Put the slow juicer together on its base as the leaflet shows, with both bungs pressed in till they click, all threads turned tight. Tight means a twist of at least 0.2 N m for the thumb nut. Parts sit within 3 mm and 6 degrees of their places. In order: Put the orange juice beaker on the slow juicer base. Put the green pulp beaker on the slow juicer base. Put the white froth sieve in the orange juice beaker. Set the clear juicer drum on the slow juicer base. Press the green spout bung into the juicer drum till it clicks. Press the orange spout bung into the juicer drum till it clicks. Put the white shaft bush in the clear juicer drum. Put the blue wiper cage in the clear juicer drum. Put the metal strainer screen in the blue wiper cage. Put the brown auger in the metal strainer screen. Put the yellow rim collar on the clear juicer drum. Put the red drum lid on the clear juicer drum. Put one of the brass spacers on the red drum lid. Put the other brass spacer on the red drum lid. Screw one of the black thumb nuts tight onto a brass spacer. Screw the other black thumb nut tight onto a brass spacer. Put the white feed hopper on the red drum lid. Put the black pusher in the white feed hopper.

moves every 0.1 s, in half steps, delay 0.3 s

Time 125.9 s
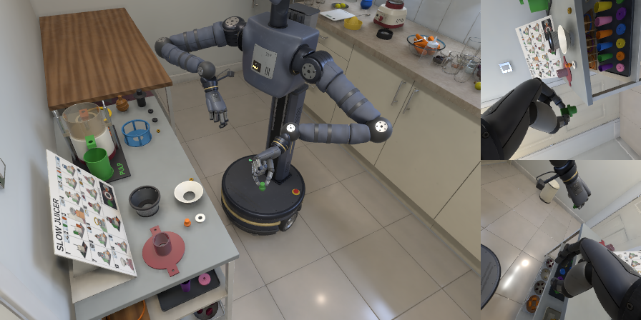C544 R480703516500600500542500409030t515524624i524569625m506569625r490540566l478539560e410658594 L520709434498552414600499497005t515468624i516442625m507455563r490457556l478458551e620668461

L501498502 B557499483
B549499485
B541499488
B531500492
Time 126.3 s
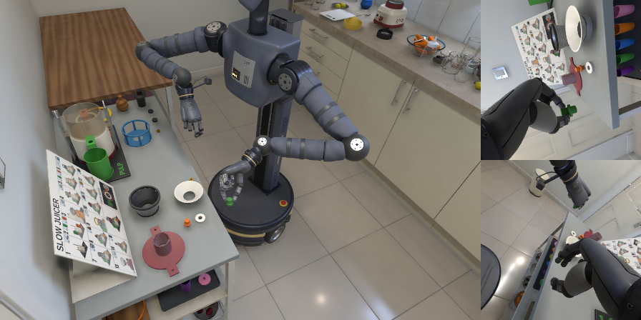C544 R456703501500600500537500407030t515524624i524569625m506569625r490540566l478539560e392658583 L492709417493552415600498491005t515468624i516442625m507455563r490457556l478458551e594669438

B520500495
B509500497
hold
hold
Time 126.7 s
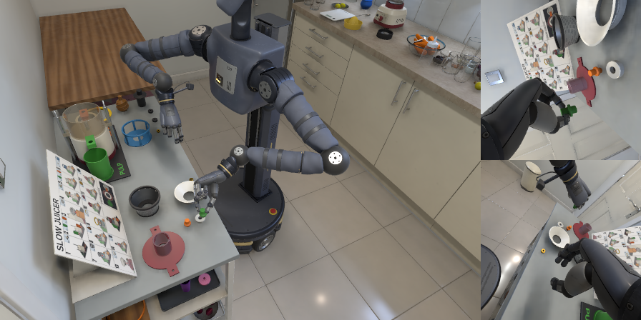C544 R441703492500600500534500406030t515524624i524569625m506569625r490540566l478539560e382658577 L474709407490552415599498488005t515468624i516442625m507455563r490457556l478458551e580669427

hold
hold
R482496508 L486506514
R465490521 L474510537
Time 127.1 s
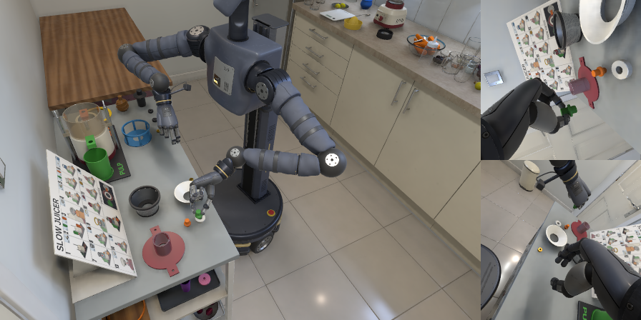C544 R441703492500600500533500406030t515524624i524569625m506569625r490540566l478539560e382658577 L473709407490552415599499487005t515468624i516442625m507455563r490457556l478458551e579669427

R445484534500504500500 L456512561
R427480543500506500500 L443516577
R414476548500508500500 L436518585503502501500
R412476549500508500500 L434518586503504503500
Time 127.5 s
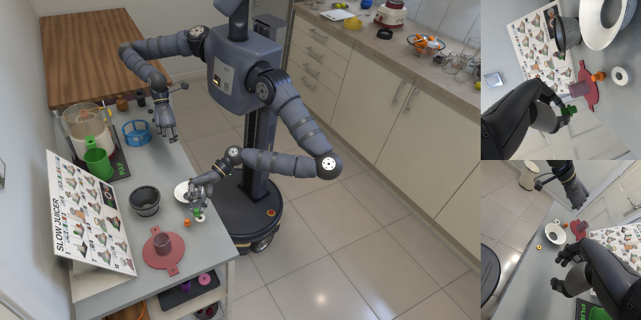C544 R435702495500600500533500406030t515524624i524569625m506569625r490540566l478539560e382655586 L469711412490552415599499487005t515468624i516442625m507455563r490457556l478458551e573680430

R416476548500508500500 L434518586503506503500
R423478545500506500500 L436520587505506502500e422564547
R442484533 L436524587505506502500e427554548
R461490520 L438528586506506504500
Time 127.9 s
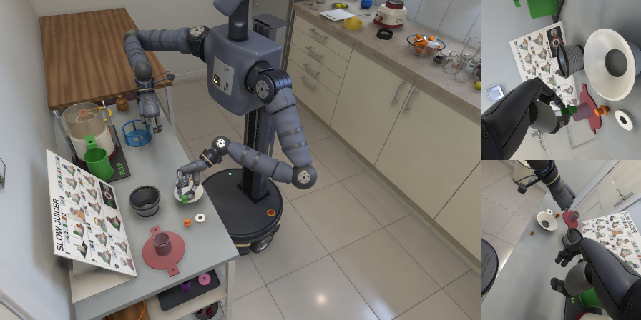C544 R417696505500600500527500404030t515524624i524569625m506569625r490540566l478539560e386649606 L455715430487553416599500485005t515468624i516442625m507455563r490457556l478458551e556701440

R480494510 L438530586506506504500
R494498502 L440532585505506502500
L443534582
L448534573503504501500e447520550
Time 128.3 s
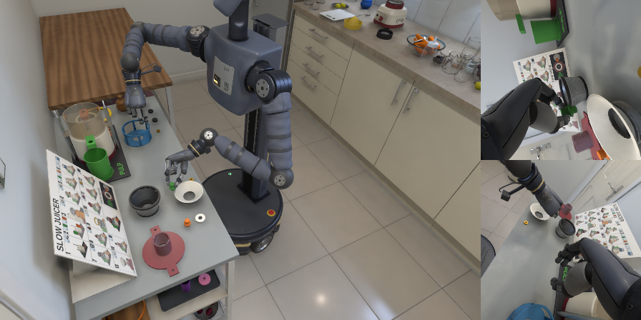C544 R405693511500600500525500403030t515524624i524569625m506569625r490540566l478539560e389646613 L441720449483556419598503481005t515468624i516442625m507455563r490457556l478458551e541712452

L462532555e464512534
L477528533e481506523
L491516515
hold
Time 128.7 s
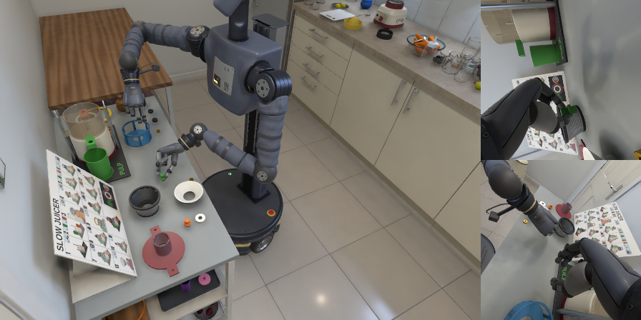C544 R405693511500600500525500403030t515524624i524569625m506569625r490540566l478539560e389646613 L428728466480557421598504478005t515468624i516442625m507455563r490457556l478458551e529717463

hold
hold
hold
L502512499501500502500
L502522499
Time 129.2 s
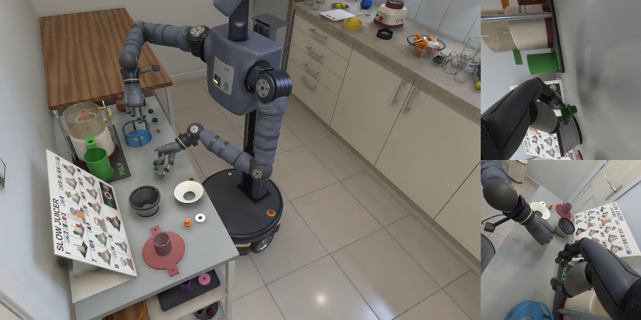C544 R405693511500600500525500403030t515524624i524569625m506569625r490540566l478539560e389646613 L426731469480558421597504478005t515468624i516442625m507455563r490457556l478458551e529718465

L502522499
L500516500
L500508500
hold
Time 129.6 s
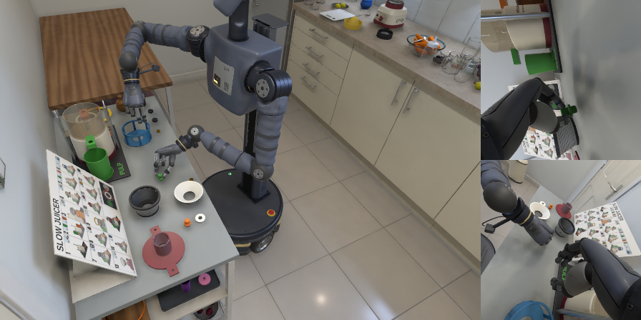C544 R405693511500600500525500403030t515524624i524569625m506569625r490540566l478539560e389646613 L426734469479558421597505478005t515468624i516442625m507455563r490457556l478458551e530718465

L500500500
hold
Lt501490497i502509497
Lt500496499i500503499
Lt500501500i500499500
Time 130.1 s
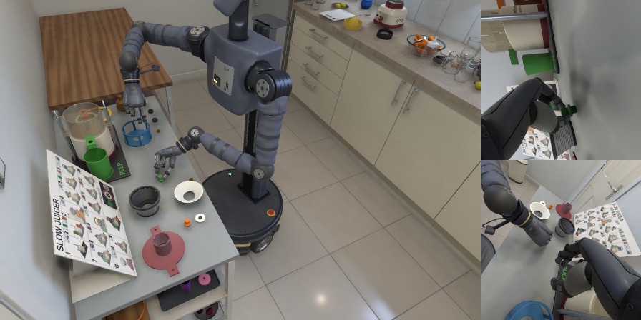C544 R405693511500600500525500403030t515524624i524569625m506569625r490540566l478539560e389646613 L426735469479558421597505478005t515468624i516442625m507455563r490457556l478458551e530718465

Lt500502500i499498500
Lt500504500i500497500
Lt500504500i499496500
Lt500508500i500491500m500501505r500502504l500502504
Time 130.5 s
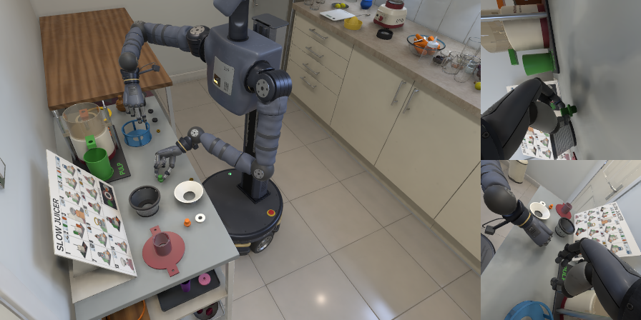C544 R405693511500600500525500403030t515524624i524569625m506569625r490540566l478539560e389646613 L426735469479558421597505478007t515470624i516440625m507455563r490457556l478458551e530718465

Lt500505500m500501504r500501503l500501503
Li500494500m500501508r500502507l501502506
Lm500501507r500501504l501501503
L501498502m500500506l500500502
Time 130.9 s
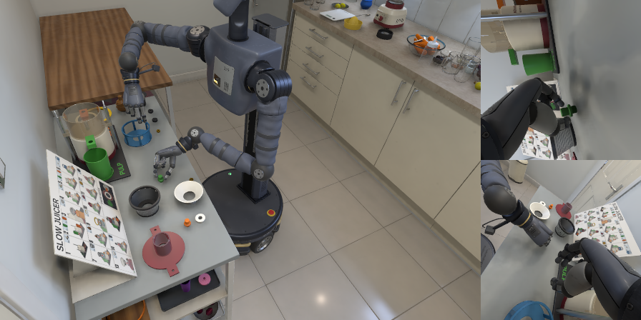C544 R405693511500600500525500403030t515524624i524569625m506569625r490540566l478539560e389646613 L426735469479558421597505478017t515476624i515432625m507456566r490459558l478460553e530718465

L503492512m500500502r500500502l500500502
L507484523m500500502r500500502
L510476528r500500502
L506474526503498501500r500500502l501500502
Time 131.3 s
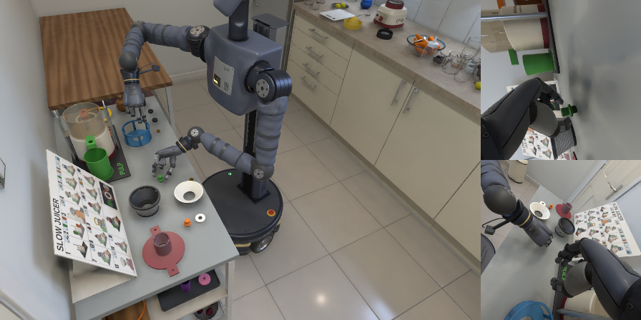C544 R405693511500600500525500403030t515524624i524569625m506569625r490540566l478539560e389646613 L427735470479558421597505478019t515477624i515429625m507457573r490460563l478460556e530718466

L502480514510492502500r500500502
L499486503517486504500
L498490494521480504500
L498492490526476505500
